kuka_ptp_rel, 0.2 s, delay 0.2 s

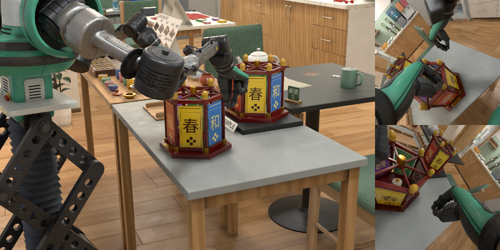R joints 38 64 -43 110 61 -56 13, 494 -246 953, 0 0 -100, 91 42 0, 0, tips 15 42 124, 24 50 125, 6 50 125, -10 41 60, -22 41 55. L joints 49 13 -64 114 23 -91 47, 394 -100 992, 1 -1 -100, -88 47 -1, 0, tips 15 -44 124, 24 -51 125, 6 -51 124, -10 -41 62, -21 -40 56. Torso joints 328. Base. Camera -449 -1445 1398, 52 79 -32, 83 -56 -3

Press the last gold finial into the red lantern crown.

R: PTP_REL {A1 -1.21, A2 3.16, A3 1.23, A4 -0.93, A5 3.86, A6 1.94, A7 -3.49}
L: PTP_REL {A1 0.97, A2 0.93, A3 2.23, A4 2.27, A5 2.02, A6 -2.28, A7 -0.75}
